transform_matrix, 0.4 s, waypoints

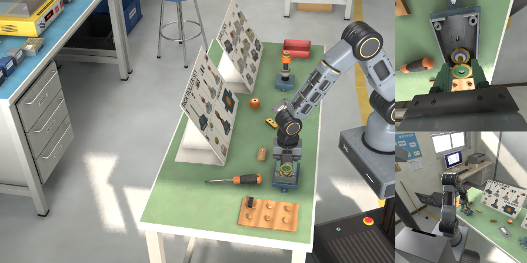R 443 7 900, -1 0 -100, -91 42 1, 41. Base. Camera 1055 1266 2142, -19 -77 -61, -96 28 -5
matrix: -0.418 -0.909 -0.010 0.443 -0.909 0.418 0.003 0.007 0.001 0.011 -1.000 0.900; gripper: 0.041
base: 0.000 0.000 0.000

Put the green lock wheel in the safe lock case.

matrix: -0.478 -0.878 -0.009 0.438 -0.878 0.478 0.002 -0.004 0.003 0.009 -1.000 0.893; gripper: 0.032
